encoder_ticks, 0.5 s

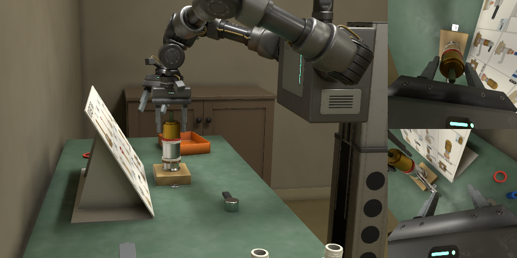R joints 109 34 -111 111 -38 -2 -70, 572 -87 995, 32 53 -79, 85 -52 0, 72. L joints 119 11 -121 100 -60 23 87, 520 110 975, 0 0 -100, 100 -1 0, 60. Torso joints 696. Base. Camera 591 1472 1281, -10 -97 -22, -100 10 1
3283,2430,782,3311,1612,2022,1253,72,3398,2173,669,3191,1360,2313,3040,60,696,0,0,2048

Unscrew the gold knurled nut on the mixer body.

3283,2429,782,3310,1612,2023,1254,72,3441,2148,592,3203,1450,2335,2298,60,696,0,0,2048
